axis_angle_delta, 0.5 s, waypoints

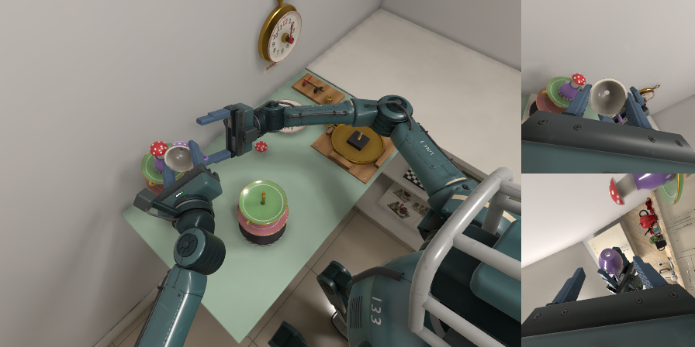R 570 30 1099, 11 94 32, -27 34 -90, 86. L 558 99 1127, 86 -48 -17, -35 -80 50, 58. Base. Camera 229 232 1608, 34 -38 -86, -73 -68 1

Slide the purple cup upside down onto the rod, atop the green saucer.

right position: -0.4 5.9 2.4; rotation: 0.26 -0.17 0.95 2.7
left position: 0.0 0.0 0.0; rotation: 0.32 0.94 0.09 0.1; gripper: 4.8
base: 0.0 0.0 0.0
